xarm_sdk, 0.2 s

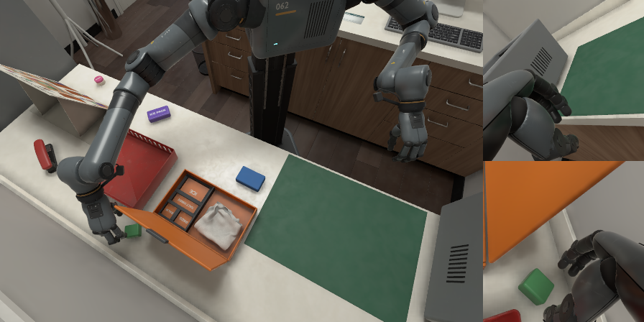R 510 -679 82, 0 -9 -100, 100 9 -1, 55, tips 17 11 124, 27 83 125, 6 83 124, -13 41 67. L 498 227 128, 18 -2 -98, -98 9 -18, 27, tips 17 -25 123, 25 -68 124, 6 -69 125, -15 -69 121. Base. Camera 747 -298 800, -45 5 -89, 22 97 -5
right.set_servo_cartesian([509.9, -679.1, 82.2, -179.6, 5.4, 95.0])
right.set_gripper_position(490)
right.move_thumb(17.1, 11.2, 123.5)
right.move_index(26.8, 82.9, 124.6)
right.move_middle(5.6, 83.0, 124.4)
right.move_ring(-13.1, 40.5, 66.8)
left.set_servo_cartesian([498.2, 227.4, 128.2, -169.6, -0.4, -95.6])
left.set_gripper_position(239)
left.move_thumb(16.8, -25.2, 123.5)
left.move_index(25.5, -68.4, 124.4)
left.move_middle(5.6, -68.8, 124.6)
left.move_ring(-14.5, -68.7, 120.7)
base.move(0.0, 0.0, 0.0)

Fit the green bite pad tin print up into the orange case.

right.set_servo_cartesian([523.7, -676.1, 63.4, -176.5, 11.2, 89.5])
right.set_gripper_position(500)
right.move_thumb(17.2, 11.0, 123.5)
right.move_index(26.9, 83.7, 124.5)
right.move_middle(5.6, 83.8, 124.4)
right.move_ring(-13.5, 40.5, 66.9)
left.set_servo_cartesian([498.1, 227.2, 128.3, -169.6, -0.4, -95.6])
left.set_gripper_position(242)
left.move_thumb(16.7, -24.9, 123.5)
left.move_index(25.7, -67.9, 124.5)
left.move_middle(5.6, -68.3, 124.4)
left.move_ring(-14.7, -68.0, 120.7)
